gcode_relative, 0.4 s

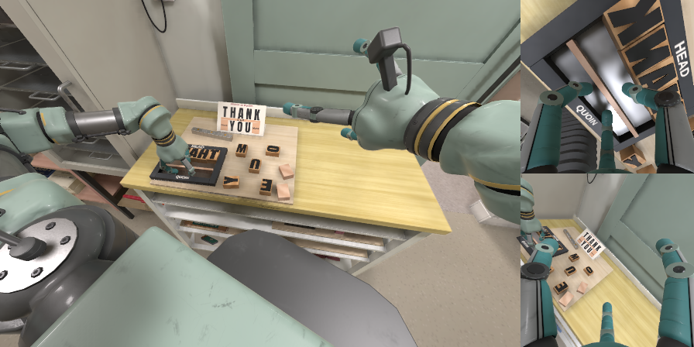R 414 81 379, 60 74 -29, 78 -63 0, 142, tips 0 -82 147, 71 41 147, -71 41 147. L 345 500 35, 13 5 -99, 92 36 14, 49, tips 0 33 146, 28 -16 147, -28 -16 146. Base. Camera 91 40 546, 55 32 -77, 50 -87 0

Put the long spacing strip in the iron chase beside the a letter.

T1 G91 G1 X-0.4 Y-0.1 Z0.2
T2 G91 G1 X-0.7 Y0.0 Z2.6 A4.7 B-12.0 C-0.4 S48.5
